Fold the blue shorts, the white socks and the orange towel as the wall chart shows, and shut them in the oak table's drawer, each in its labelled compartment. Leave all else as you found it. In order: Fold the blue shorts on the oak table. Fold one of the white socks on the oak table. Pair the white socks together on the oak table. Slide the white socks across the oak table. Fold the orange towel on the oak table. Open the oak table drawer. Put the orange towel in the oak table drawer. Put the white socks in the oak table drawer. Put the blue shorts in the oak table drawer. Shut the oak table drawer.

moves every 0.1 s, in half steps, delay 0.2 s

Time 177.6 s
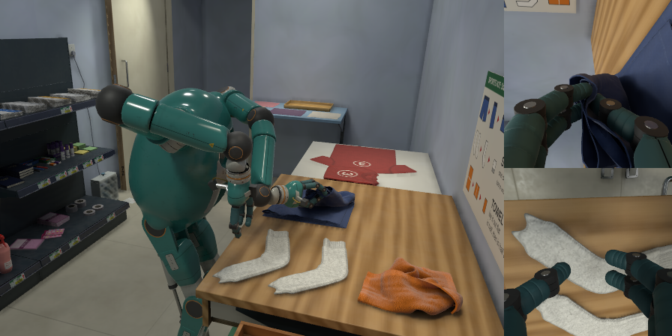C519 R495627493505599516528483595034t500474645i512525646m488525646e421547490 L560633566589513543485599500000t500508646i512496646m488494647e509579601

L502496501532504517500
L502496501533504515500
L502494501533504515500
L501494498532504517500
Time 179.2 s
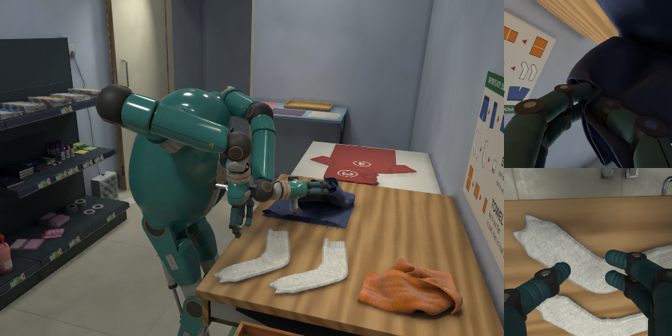C519 R495627492505599516528483595034t500474645i512525646m488525646e421547490 L561629566589513543456544578000t500508646i512496646m488494647e508575601

hold
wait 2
L499506497486494496500
L498512495472490494500
L498516495467490491500
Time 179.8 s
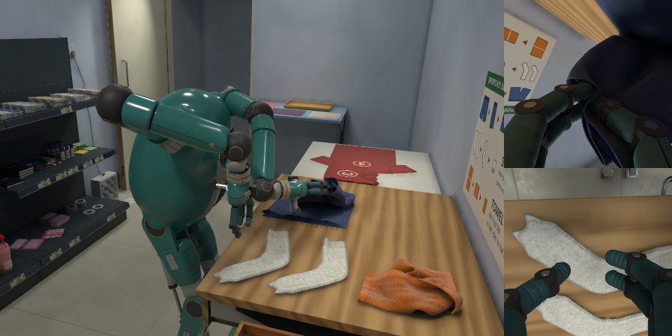C519 R495627493505599516528483595034t500474645i512525646m488525646e421547490 L561629566589513543456544579000t500508645i512496646m488494647e508575601

L497516497467490491500
L497516497467488491500
L498512495467488491500
L497514497467490491500
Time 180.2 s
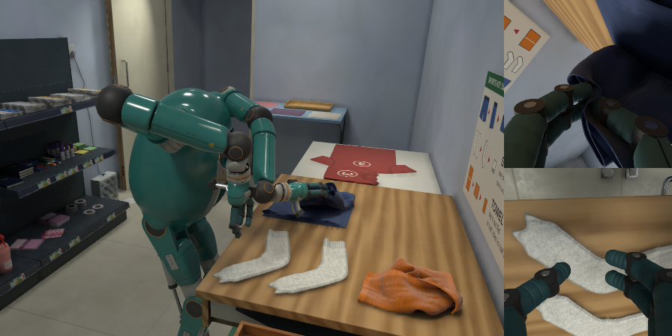C519 R495627493505599516528483595034t500474645i512525646m488525646e421547490 L560632565587519546453565560000t500508646i512496646m488494647e508578601

L497514497467490491500
L497514497467488491500
L498514495467488491500
L498514495467488490500
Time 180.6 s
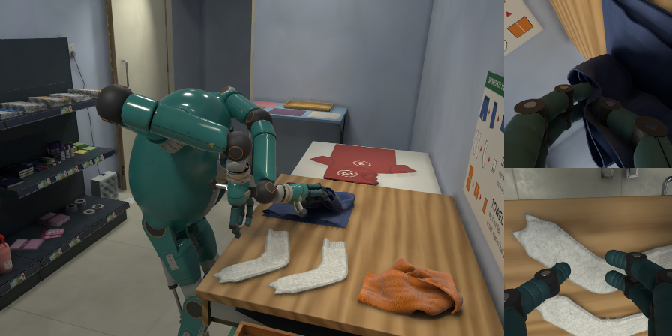C519 R495627493505599516528483595034t500474645i512525646m488525646e421547490 L560635565584526548454580538000t500508646i512496646m488494647e508581601

L497514497467490490500
L497514497467490491500
L499514497467488491500
L499514497465488491500
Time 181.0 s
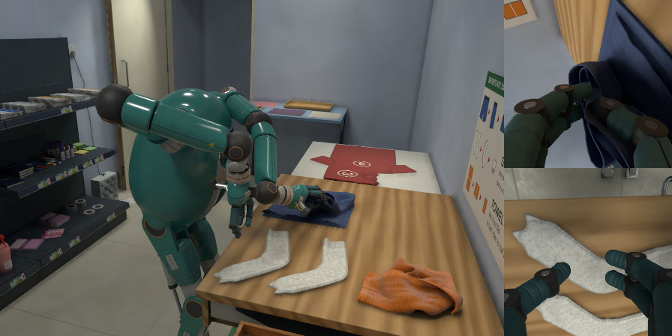C519 R495627492505599516528483595034t500474645i512525646m488525646e421547490 L559639564582532548458590513000t500508646i512496646m488494647e508583601

L497514497467490491500
L497512497467490491500
L497514497467488491500
L497514497467488491500
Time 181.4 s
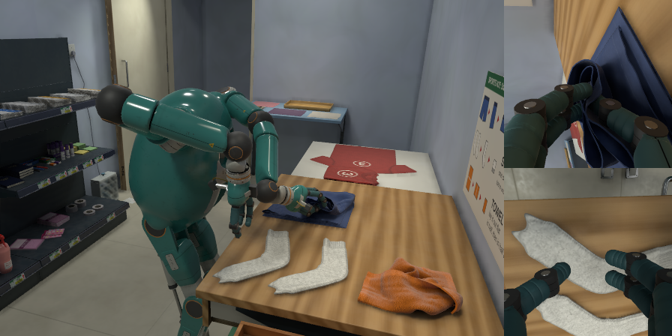C519 R495627492505599516528483595034t500474645i512525646m488525646e421547490 L559642563580538546464592487000t500508646i512496646m488494647e509582601

L499514497468490492500
L499508497480494495500
hold
hold
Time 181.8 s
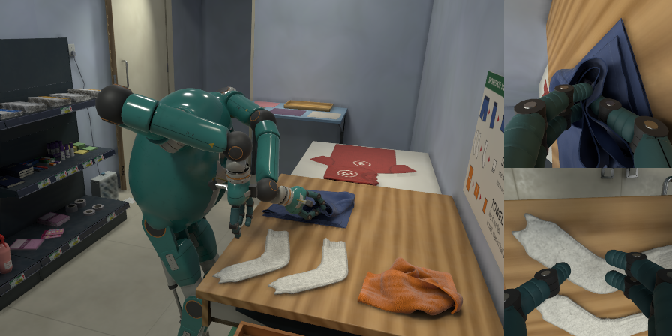C519 R495627492505599516528483595034t500474645i512525646m488525646e421547490 L558645562579544543470589464000t500508646i512496646m488494647e511581602

L500500500500500500500
Lt500475485i500519490m500521489
Lt500483491i500511494m500513493
Lt500501497i500495498m500498497
Lt500513500i500484500m500487499
Lt500516501i500483501m500486500
Lt500515501i500485501m500486501
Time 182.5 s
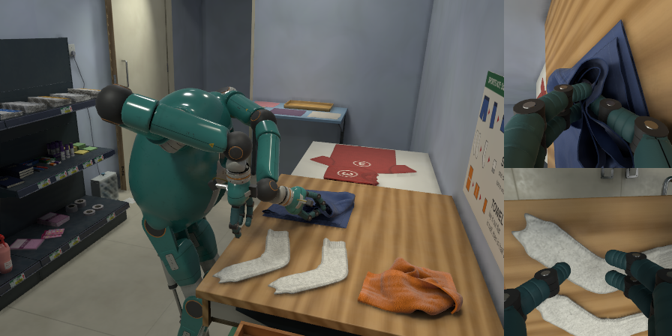C519 R495627493505599516528483595034t500474645i512525646m488525646e421547490 L558645562579544542471588461000t500508645i512496646m488493647e511581602

Lt500506500i500494500m500494500
Lt500501500i500499500m500499500
Lt500498500
hold
